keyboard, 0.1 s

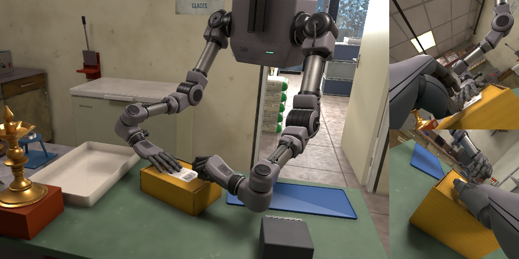R -111 569 1042, 25 95 -21, 75 -32 -57, 30, tips 55 104 74, 30 143 98, 5 154 101, -20 144 98, -44 122 85. L 29 492 927, -69 50 53, 38 87 -33, 14, tips 15 -32 124, 22 -62 125, 5 -61 125, -11 -40 66, -27 -38 59. Base. Camera 607, 1 35 94, 100 -3 0

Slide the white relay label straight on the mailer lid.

R> d4 r7 s3 k1 l1 x14 L> d8 r11 s6
